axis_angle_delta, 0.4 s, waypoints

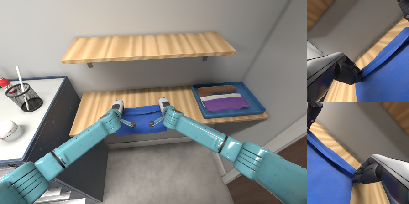R 596 -109 22, 35 0 -94, 94 -1 35, 0, tips 15 42 126, 20 51 126, 5 49 126. L 605 105 21, 35 0 -94, -94 1 -35, 0, tips 11 -40 125, 20 -49 125, 4 -50 126. Base. Camera 124 -9 613, 67 -8 -74, -12 -99 0

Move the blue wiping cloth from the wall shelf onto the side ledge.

right position: 0.0 0.0 0.2; rotation: -0.63 0.78 0.00 0.7; gripper: 3.5; thumb: 0.1 -2.6 0.0; index: 0.2 2.7 0.1; middle: -0.1 3.1 0.1
left position: 0.0 0.0 0.2; rotation: 0.14 0.99 0.07 0.8; gripper: 3.9; thumb: 0.4 2.6 0.0; index: 0.1 -3.2 0.1; middle: 0.0 -3.5 0.1
base: 0.0 0.0 0.0
